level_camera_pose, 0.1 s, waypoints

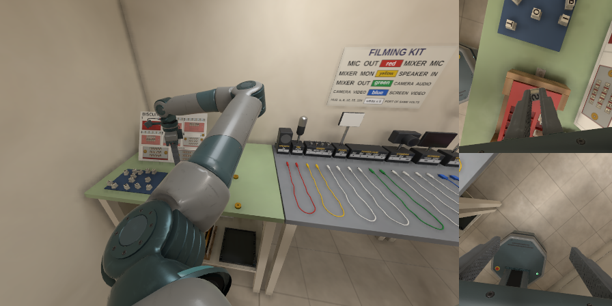R 446 270 56, 0 100 0, 50 0 -87, 128. L -255 415 617, -1 100 0, -28 0 96, 15. Base. Head 60 31. Camera 527, 0 51 86, 100 0 0
R612568264500600500550500413128 L436604404499600500472500596015 B500500500 E500500

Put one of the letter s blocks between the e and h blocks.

R611567264500600500550500413128 L459606411500600500514500599000 E497501
